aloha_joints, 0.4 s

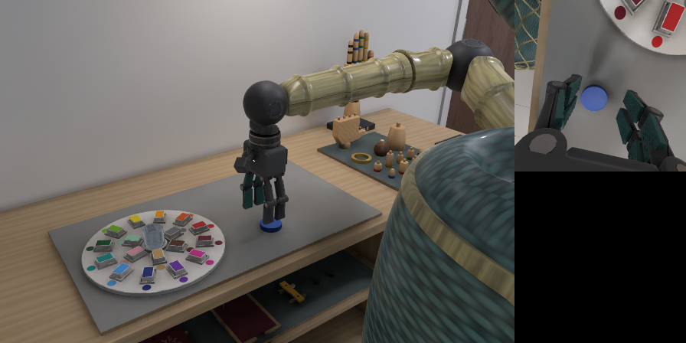R joints 104 32 84 119 100 85 -10, 591 10 63, 1 1 -100, 100 9 1, 64. Torso joints 474. Camera -166 452 578, 78 -44 -44, -49 -87 0
[1.807, 0.561, 1.464, 2.075, 1.751, 1.481, -0.167, 0.57, 0.474]

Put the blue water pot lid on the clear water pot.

[1.801, 0.587, 1.448, 2.093, 1.738, 1.476, -0.177, 0.57, 0.474]
